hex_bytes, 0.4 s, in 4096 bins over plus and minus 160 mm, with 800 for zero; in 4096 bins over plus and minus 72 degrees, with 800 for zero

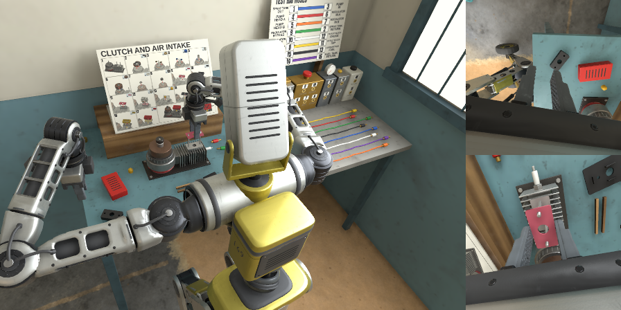R -62 793 951, 0 100 0, 43 0 -90, 33. L -337 718 575, 0 100 -1, -25 1 97, 23. Base. Camera 1696, 7 68 73, 99 -10 0

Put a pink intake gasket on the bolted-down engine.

7FD7FE874800800800FFF800800800800800800CA5800800800
